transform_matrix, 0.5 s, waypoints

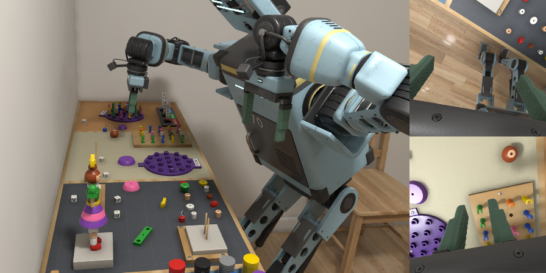R 388 -390 141, 11 -4 -99, -30 -95 0, 28. L 321 244 280, 0 0 -100, 0 -100 0, 110. Base. Camera 892 926 576, -49 -80 -35, -86 50 8
right matrix: 0.948 -0.297 0.112 0.388 -0.294 -0.955 -0.039 -0.390 0.119 0.004 -0.993 0.141; gripper: 0.028
left matrix: 1.000 0.001 0.000 0.321 0.001 -1.000 0.000 0.244 0.000 0.000 -1.000 0.280; gripper: 0.110
base: 0.000 0.000 0.000

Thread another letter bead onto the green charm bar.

right matrix: 0.954 -0.293 0.068 0.489 -0.292 -0.956 -0.019 -0.227 0.071 -0.001 -0.997 0.132
left matrix: 1.000 0.001 0.000 0.321 0.001 -1.000 -0.001 0.244 0.000 0.001 -1.000 0.280
